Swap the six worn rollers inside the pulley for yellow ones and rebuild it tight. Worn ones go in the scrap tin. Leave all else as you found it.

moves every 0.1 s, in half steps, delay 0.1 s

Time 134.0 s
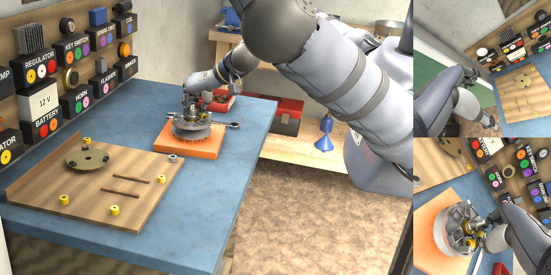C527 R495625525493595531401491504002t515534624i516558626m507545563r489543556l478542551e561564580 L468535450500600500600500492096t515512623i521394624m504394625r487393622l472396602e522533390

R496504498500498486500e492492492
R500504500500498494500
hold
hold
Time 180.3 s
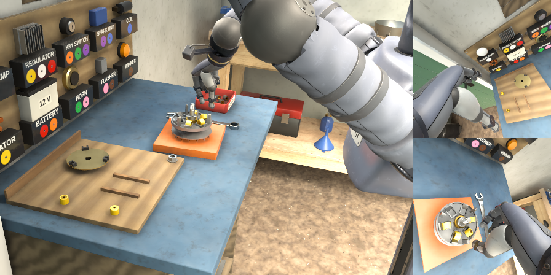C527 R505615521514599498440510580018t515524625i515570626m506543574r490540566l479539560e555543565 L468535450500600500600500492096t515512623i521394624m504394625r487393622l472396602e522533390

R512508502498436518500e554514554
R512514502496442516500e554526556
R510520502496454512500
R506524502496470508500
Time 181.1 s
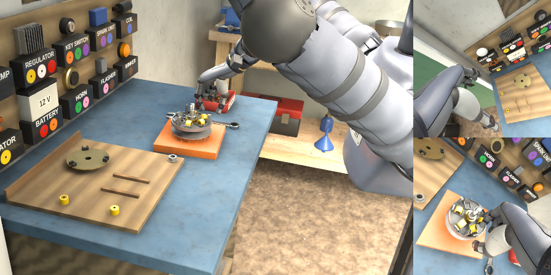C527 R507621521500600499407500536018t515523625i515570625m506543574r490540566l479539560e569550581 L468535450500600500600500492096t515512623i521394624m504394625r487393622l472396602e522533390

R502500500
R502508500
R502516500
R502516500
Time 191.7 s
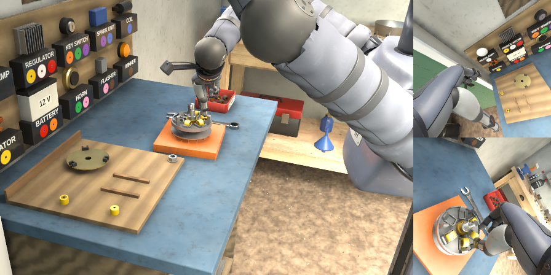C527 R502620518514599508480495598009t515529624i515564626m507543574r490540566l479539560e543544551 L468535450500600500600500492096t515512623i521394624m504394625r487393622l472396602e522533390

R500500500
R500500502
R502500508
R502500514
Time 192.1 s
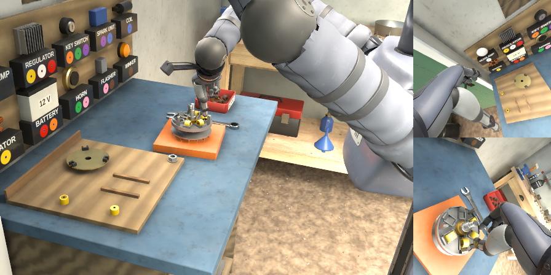C527 R502620519515599508480495598009t515529624i515564626m507543574r490540566l479539560e543544551 L468535450500600500600500492096t515512623i521394624m504394625r487393622l472396602e522533390

R504500520
R504504520
R502508512
R500510504
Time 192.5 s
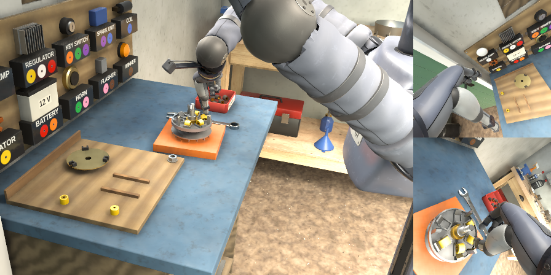C527 R503621523514599508480495598009t515529624i515564626m507543574r490540566l479539560e545545554 L468535450500600500600500492096t515512623i521394624m504394625r487393622l472396602e522533390

R500510502
R500510502
R500512502
R500512504t502501500
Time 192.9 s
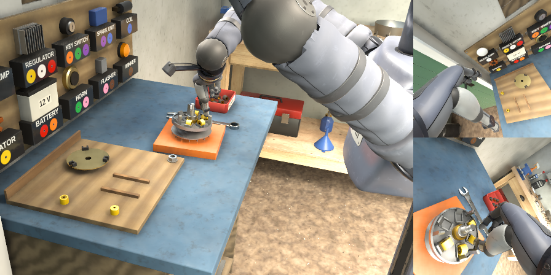C527 R503622523514599508480495598010t513528624i515564626m507543574r490540566l479539560e544546554 L468535450500600500600500492096t515512623i521394624m504394625r487393622l472396602e522533390

R500512504
R500510504t503502500
R500506502
Rt503502501
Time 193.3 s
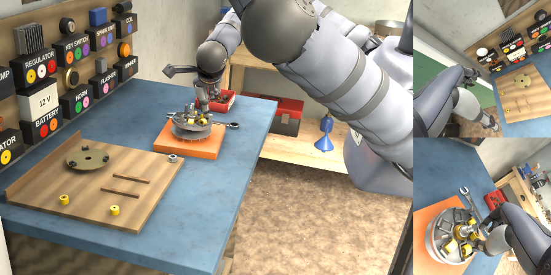C527 R503624523514599508480495598010t515528624i515564626m507543574r490540566l479539560e544546554 L468535450500600500600500492096t515512623i521394624m504394625r487393622l472396602e522533390

hold
Rt500501500
hold
Rt500500499
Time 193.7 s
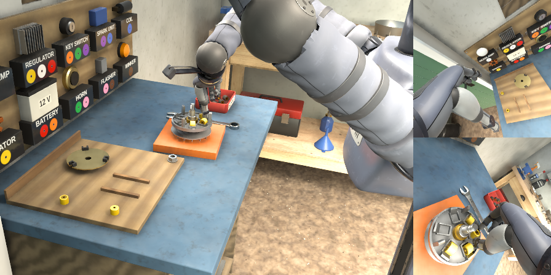C527 R503624523514599508480495598009t516530625i515564626m507543574r490540566l479539560e544547554 L468535450500600500600500492096t515512623i521394624m504394625r487393622l472396602e522533390

R500500502494502506500t500498500i500502500
R504498502484506516500t500498500
R504496504476508524500t500498500
R504498506470508528500
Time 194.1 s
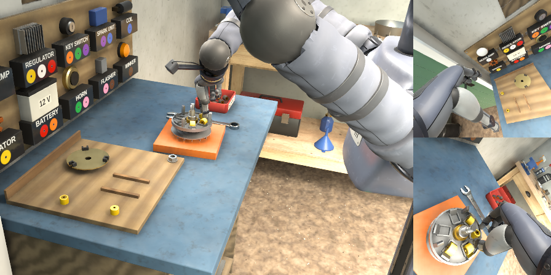C527 R503624523507600501483501599011t515528625i515566626m507543574r490540566l479539560e546547558 L468535450500600500600500492096t515512623i521394624m504394625r487393622l472396602e522533390

R504500506468510530500e550508562
R502502504468510532500
R502506502468510532500
R504508502470508528500
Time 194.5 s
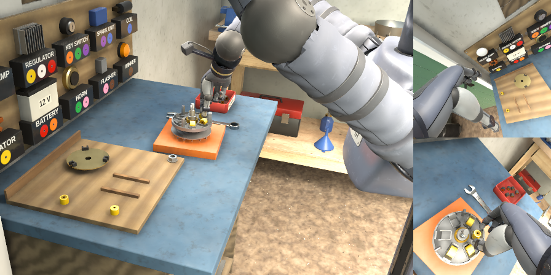C527 R503624523483596478487520597013t515527624i515566626m507543574r490540566l479539560e556549570 L468535450500600500600500492096t515512623i521394624m504394625r487393622l472396602e522533390

R504506502478506520500
hold
hold
hold
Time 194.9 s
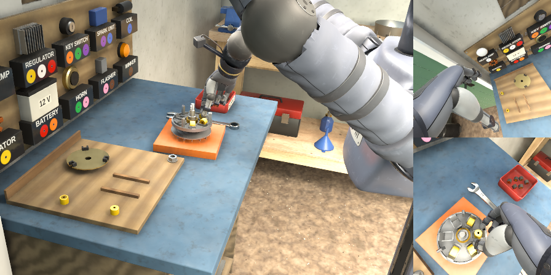C527 R503625523471590467488531594012t515527624i515566625m507543574r490540566l479539560e563553578 L468535451500600500600500492096t515512623i521394624m504394625r487393622l472396602e522533390

R498500500t500502500i500499500
R496500500t500506500i500495500
hold
R500500500t499505500i500495500
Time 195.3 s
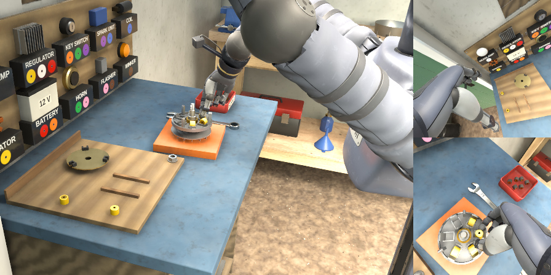C527 R502625523472590467488531594008t515530625i515563626m507543574r490540566l479539560e563553578 L468535450500600500600500492096t515512623i521394624m504394625r487393622l472396602e522533390

Rt500501499i500498499
Rt500505498i501494498m500500498r500500499l500500499
Rt501509497i502490497m500500497r500500497l501500497
Rt501507498i501493498m500500497
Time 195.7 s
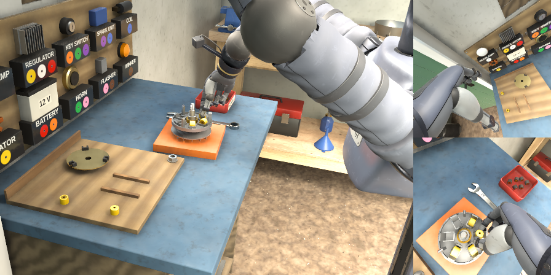C527 R502625523472590467488531594005t515532624i516561625m507543573r490540565l479539559e563553578 L468535450500600500600500492096t515512623i521394624m504394625r487393622l472396602e522533390

Rt501505499i501496499m500500497r500500497l501500497
Ri500496499m500500497r500500497
R500498500m500500497r500500497l500500498
R500494500m500500497r500501498l500501498
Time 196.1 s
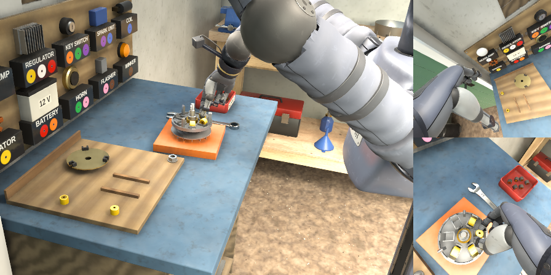C527 R502625523472590467488531594005t515532624i516561625m507543569r490540561l479539556e563553578 L468535450500600500600500492096t515512623i521394624m504394625r487393622l472396602e522533390

R500486500
R500480500
R500476500m500501499r500501499
R500476500e506484496
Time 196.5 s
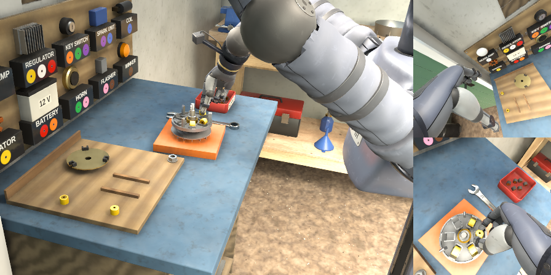C527 R502622523472590467488531594005t515532624i515561625m507544567r490541560l479540554e564552578 L468535450500600500600500492096t515512623i521394624m504394625r487393622l472396602e522533390

R500484500
hold
hold
hold
R500482500
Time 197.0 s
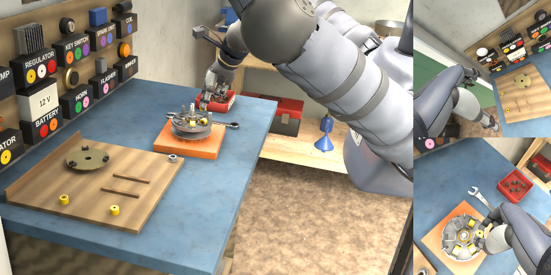C527 R502619523472590467488531594006t515532624i515561625m507545566r490541559l479540554e564550578 L468535450500600500600500492096t515512623i521394624m504394625r487393622l472396602e522533390

R498464498502498498500
R488450488504488490500
R476450476508474482500
R460468462518460470500
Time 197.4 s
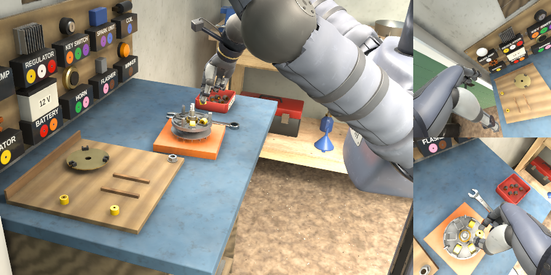C527 R501613522475591467485530594006t515532624i515561625m507545566r490541559l479540554e565548576 L468535450500600500600500492096t515512623i521394624m504394625r487393622l472396602e522533390

R448492448526448462500
R442514438530442460500i501494498e412490398
R442530434534440460500l500501499e412500384
R444540434540442464500t501507498i501493498m500500499r499501499
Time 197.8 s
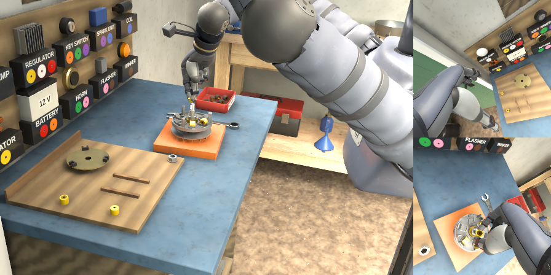C527 R493610513510598481459522589006t515532624i515561625m507545566r490541559l479540554e550544560 L468535450500600500600500492096t515512623i521394624m504394625r487393622l472396602e522533390

R446548436542444468500t501509498i501493498m500500498r499501498l500501498
R448554436544444472500t501510497i501491497m500500497
R450560436548446476500t501511497i502490497r500501498
R454564440548452482500t501512496i502489496l500500499e460572378
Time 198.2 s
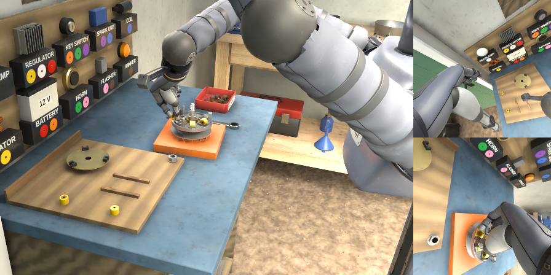C527 R482620500535592520430512570005t516532624i516561625m507545564r490542558l478542552e533549532 L468535450500600500600500492096t515512623i521394624m504394625r487393622l472396602e522533390

R460564446542456486500e468592402
R468560458536464492500e480590426
R476554470528472496500e488580446
R484542480520482498500e496562466
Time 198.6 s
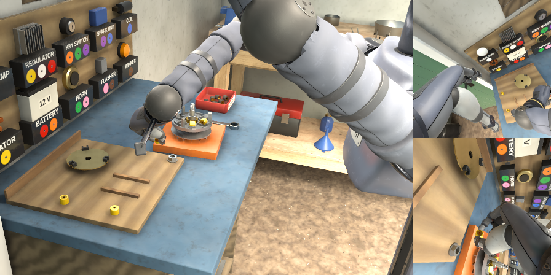C527 R473632490533575557412504547005t516533624i516561625m507545563r490543556l478542551e527567510 L468535450500600500600500492096t515512623i521394624m504394625r487393622l472396602e522533390

R490532488512490500500e500548484
R496518496t501509497i501490497r500500499e500526496
Rt500505499i500494499e500510504
R500500502t500504499i500496499m500500501r500500501l501500501
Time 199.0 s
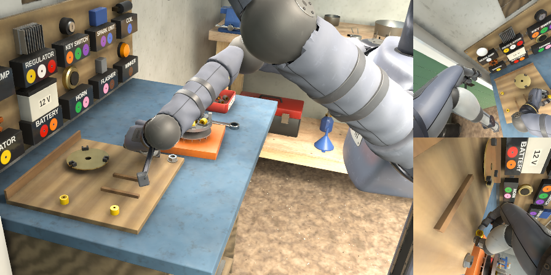C527 R470639487529568567408500539005t516533624i516561625m507545563r490543556l478542551e526577505 L468535450500600500600500492096t515512623i521394624m504394625r487393622l472396602e522533390

hold
R500500500500498500500t501504499i501496499
Rt500501500i500499500r500500499l500500499
R500500500500498500500t500499500i500501500m500500499
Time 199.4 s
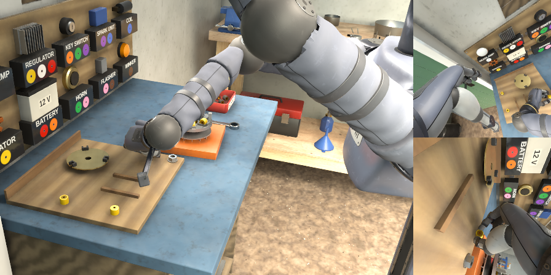C527 R470639487528568567408500538006t515532624i515561625m507544564r490543557l479542552e526577505 L468535450500600500600500492096t515512623i521394624m504394625r487393622l472396602e522533390

Rt500498500i500502500e498510504
R500496502500502500500t500497500i500503500
R500482502496510502500t500496500i499504500e500510510
R500468502492518504500t500496500i500504500m500501503r500499502l500499501e498510510
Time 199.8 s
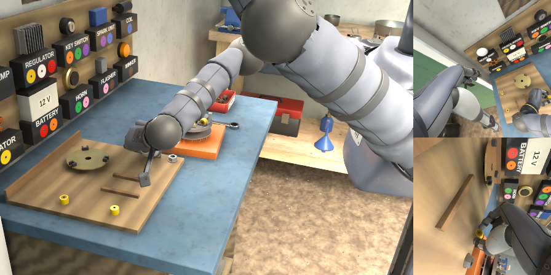C527 R470639487528568568407500538008t515530624i516563625m507545563r490543556l478542551e526578506 L468535450500600500600500492096t515512623i521394624m504394625r487393622l472396602e522533390

R500466506484534508500i500503500m499500506r500498506l500498505e500518506 Le500500500
R498468508478548514500i500502500m499500506r500498506l500499504e498512496
R500474510476558518500t500499500m500499504r500500502l500499503e498498492
R502476508478564522500m500500502r500500502l501498503e500478494 Le500500500
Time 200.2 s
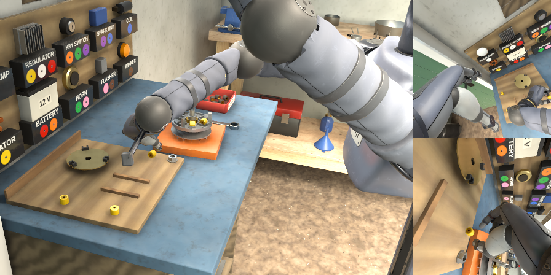C527 R471633488536575555416500555015t515526624i515568625m506544567r490541560l478540554e526581507 L468535450500600500600500492096t515512623i521394624m504394625r487393622l472396602e522533390

R504480508480566526500m500500502r500499503l501499503e502468496
R504484508482566530500m500500502e502464506
R504488510486566532500m500500502r500500502l500500501e500474512
R506490510488566532500m500500502r500500502l500500501e498478518
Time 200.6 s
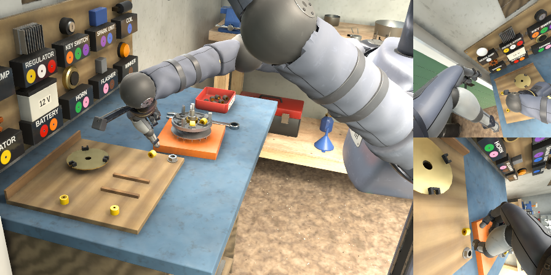C527 R471629488539590519456500590016t515525624i515569625m506544571r490540564l479539558e526575507 L468535450500600500600500492096t515512623i521394624m504394625r487393622l472396602e523534390

R508494506492566534500m500500502l500500501e500478520
R508498506498566534500m500500502r500500501e500484516
R508504504502564532500e500498512
R506510502504558530500e500504510
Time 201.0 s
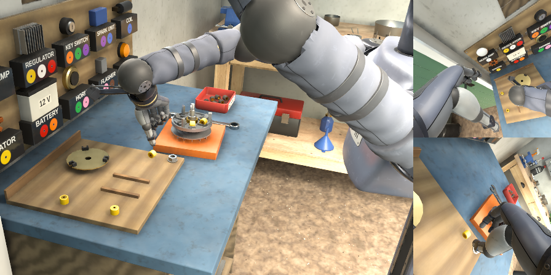C527 R472628489519598499503500600016t515525624i515569625m506544573r490540566l478539559e526571511 L468535450500600500600500492096t515512623i521394624m504394625r487393622l472396602e522533390

R504518502506544524500e498508502
R504524502506530514500
R504516500502516506500
R502506500500506502500
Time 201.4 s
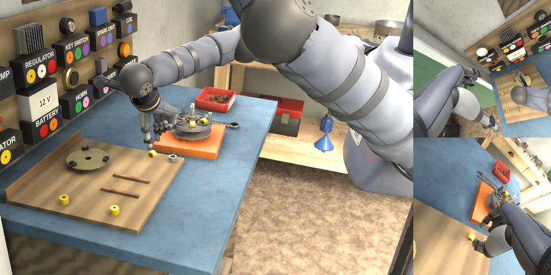C527 R472632489501600500536500593016t515525624i515569625m506544574r490540566l478539559e526573512 L468535450500600500600500492096t515512623i521394624m504394625r487393622l472396602e522533390

R500500500
hold
R500502500500500500500t500503500i500496500
R494516498500506500500t500504500i500495500
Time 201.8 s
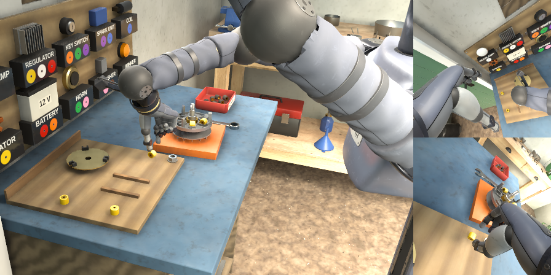C527 R472632489500600500539500592015t515525624i515569625m506544574r490540566l478539559e526573512 L468535450500600500600500492096t515512623i521394624m504394625r487393622l472396602e522533390

R490530498500512500500t500504500i500495500
R492528498500510500500t500504500i500495500
R498516500t500503500i501495500
R500506500t500503500i501494500
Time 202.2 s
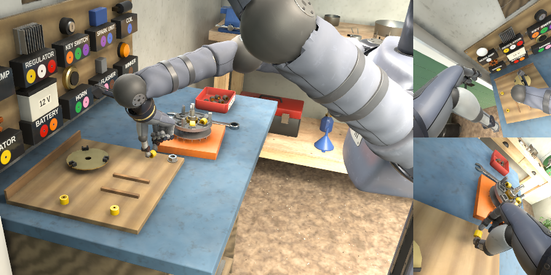C527 R471637489500600500544500590008t515530624i515563626m506544574r490540566l478539559e526577508 L468535450500600500600500492096t515512623i521394624m504394625r487393622l472396602e522533390

Rt500504500i501494500
Ri500496500
Rt500502499i500496498
R500500500t500507498i501491497m500500498r500501498l501501499
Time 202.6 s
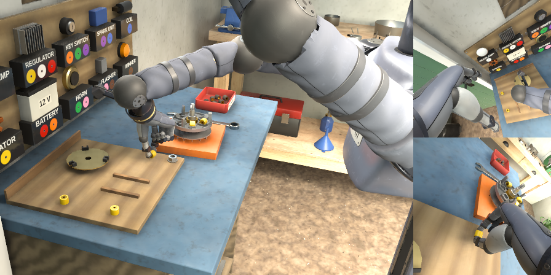C527 R471638489500600500544500590004t515532625i516558626m506544574r490540566l478539559e526578508 L468535450500600500600500492096t515512623i521394624m504394625r487393622l472396602e522533390

R500498500t501512496i502487495m500500497r500500497l501501497
R504486504500496500500t501513496m500500497r500500497
R508470510498492500500t501514496i502488496m500500497r500500497l500500497
R518452522496482498500m500500497r500500497
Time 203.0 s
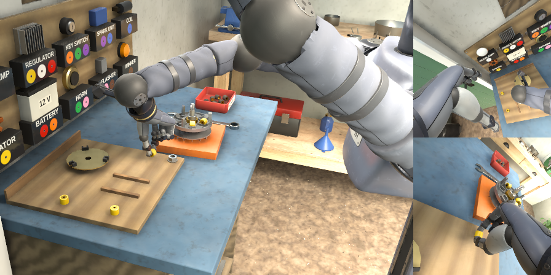C527 R471636489500600500542500591002t515533624i516557625m507544571r490540563l479540556e526577509 L468535450500600500600500492096t515512623i521394624m504394625r487393622l472396602e522533390

R528440534494472496500m500500497r500500497l500501498e508440582
R540432548490460494500i502487495m500500497r500500497l501501498e522412600
R550428558490452492500e538392600
R556432564490446490500t502512496m500500497r500501497l500501498e550396596
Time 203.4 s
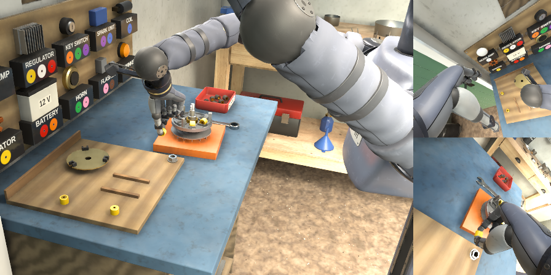C527 R477625496503600495524504597002t515533624i516557626m507544568r491540560l479540554e528564525 L468535450500600500600500492096t515512623i521394624m504394625r487393622l472396602e522533390

R556438564490442488500e560408590
R558448564492440484500m500500497l500501498e564434590
R558458564494440484500t501513496r499501499l500501499e564460592
R554478562494444486500e560484588
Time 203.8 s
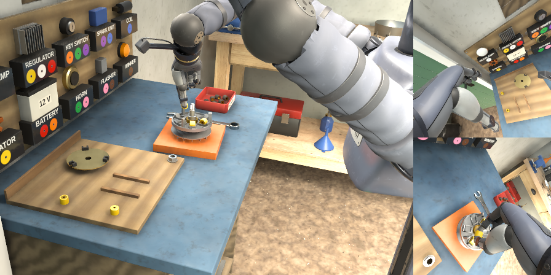C527 R491611511516598492478511597002t515533624i516557625m507544564r491541557l479542551e540545546 L468535450500600500600500492096t515512623i521394624m504394625r487393622l472396602e522533390

R548498558496448486500e554500578
R536528542498462488500m500501499r500501499e534514556
R522550524500476492500
R510558510500488496500
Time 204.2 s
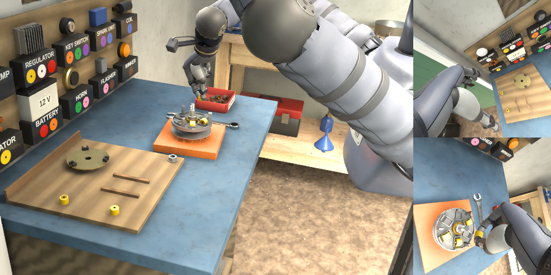C527 R500612522526597496449517584003t515533624i516557625m507545563r490542556l478542551e551544562 L469535451500600500600500492096t515512623i521394624m504394625r487393622l472396602e522533390

R502552502
R500532500
hold
hold
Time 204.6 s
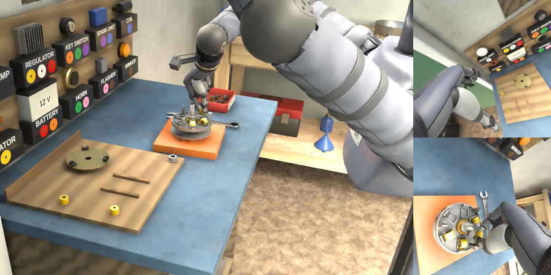C527 R501621523527596497446518582003t515533624i516557625m507545563r490542556l478542551e550549564 L468535450500600500600500492096t515512623i521394624m504394625r487393622l472396602e522533390

R500498498
hold
hold
hold
R498498500
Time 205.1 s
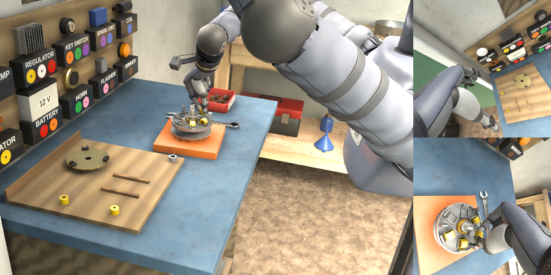C527 R501621523527596497446518582003t515533624i516557625m507545563r490542556l478542551e550549564 L468535450500600500600500492096t515512623i521394624m504394625r487393622l472396602e522533390

hold
hold
hold
R502510502496502506500
R502516504494504510500
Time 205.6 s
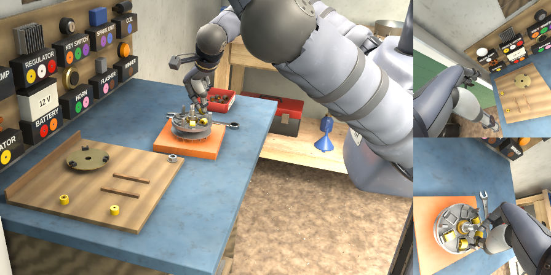C527 R501621523527596497446518582003t515533624i516557625m507545563r490542556l478542551e550549564 L468535450500600500600500492096t515512623i521394624m504394625r487393622l472396602e522533390

R502514502496504508500
R500508502
R500504500502496502500
R498502500506494504500
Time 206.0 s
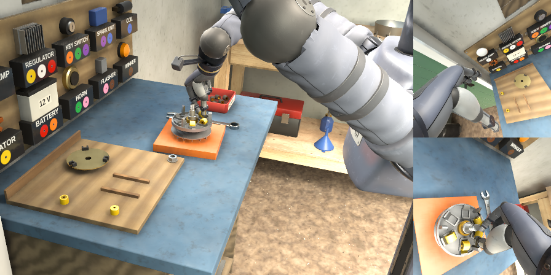C527 R501624523522597494447517583003t515533624i516557625m507545563r490542556l478542551e551550566 L468535450500600500600500492096t515512623i521394624m504394625r487393622l472396602e522533390

R500502500512496508500
R502504498516500512500
R502504496516502512500
R502504494514504508500e488486478
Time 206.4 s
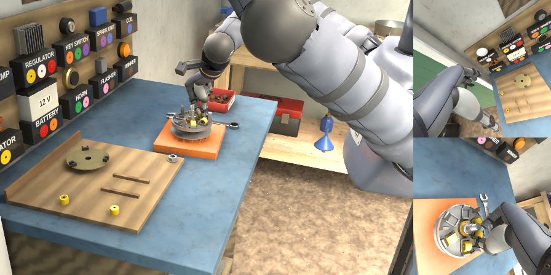C527 R501625523517599502444508583003t515533624i516557625m507545563r490542556l478542551e550550565 L468535450500600500600500492096t515512623i521394624m504394625r487393622l472396602e522533390

R502502496508502504500
hold
hold
hold
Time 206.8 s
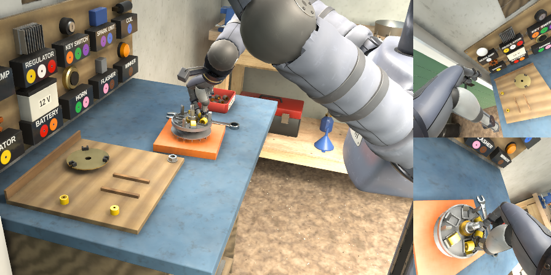C527 R501625523513599508445500584003t515533624i516557625m507545563r490542556l478542551e548548561 L468535450500600500600500492096t515512623i521394624m504394625r487393622l472396602e522533390

hold
hold
R502502500
hold
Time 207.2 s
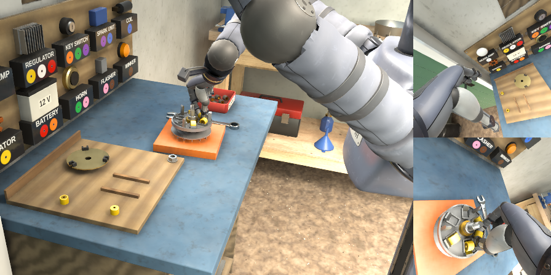C527 R501625523513599508445500584003t515533624i516557625m507545563r490542556l478542551e548548561 L468535450500600500600500492096t515512623i521394624m504394625r487393622l472396602e522533390

R502502502
hold
hold
hold
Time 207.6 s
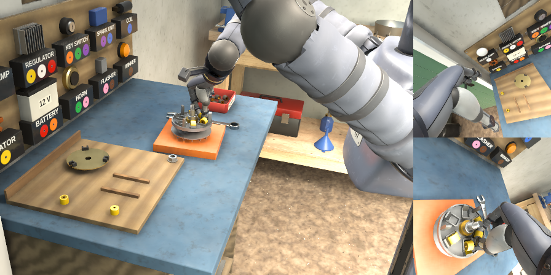C527 R501625523513599508445500584003t515533624i516557625m507545563r490542556l478542551e548548562 L468535450500600500600500492096t515512623i521394624m504394625r487393622l472396602e522533390

Rt502510497i502491497
Rt501503499i501497499
R500500500t500499500i500501500
R500498500t499498500i499502500
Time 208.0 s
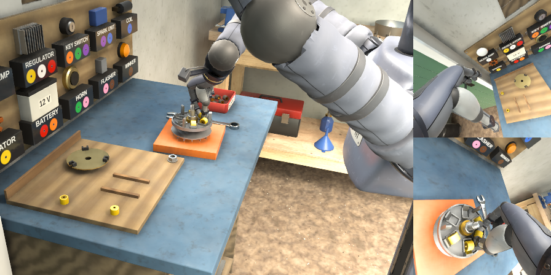C527 R501625523513599508445500584004t515532624i516557626m507545563r490542556l478542551e548548562 L468535450500600500600500492096t515512623i521394624m504394625r487393622l472396602e522533390

R500488500t500497500i499503500
R500476500
R500470500i499504500m500500501r500500501l500500501
R502474500t500501500m500498504r500500503l500498503
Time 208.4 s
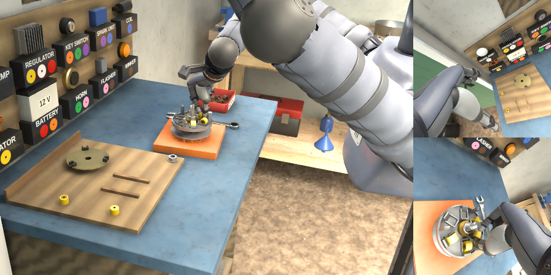C527 R501623523513599508445500584008t515529624i516560626m507545563r490542556l478542551e549547562 L468535450500600500600500492096t515512623i521394624m504394625r487393622l472396602e522533390

R500484500i500502500m500497506r500499503l501497504
Ri500501500m500499504r500498507l500499504
Rm500500503l500500503
Rr500500504l500500503
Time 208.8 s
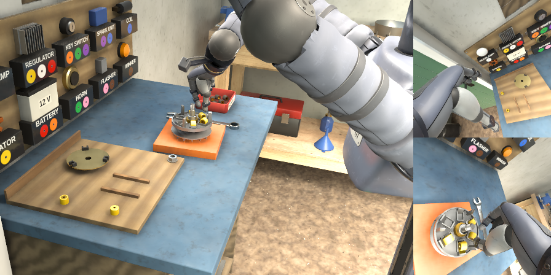C527 R501619523513599508445500584008t515530624i515563626m507543568r490541561l478540555e550546562 L468535450500600500600500492096t515512623i521394624m504394625r487393622l472396602e522533390

R502496498t500496500i500504500m499500502r500500502
R500480498t500494500i500506500m499500502r500500502l500500502
R496460492500500502500m500500502
R486452468496494508500t500497500m500500502l501500501
